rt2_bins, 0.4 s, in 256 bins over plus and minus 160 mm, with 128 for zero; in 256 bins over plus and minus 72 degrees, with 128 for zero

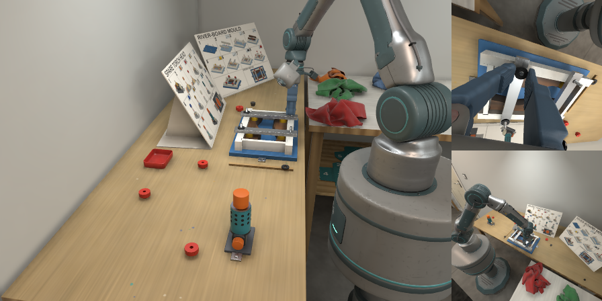R 285 -433 81, 1 18 -98, 4 98 18, 22. Base. Camera 355 831 598, 12 -87 -48, -99 -13 0

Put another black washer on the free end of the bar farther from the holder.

0 128 128 119 128 128 128 255 128 128 128
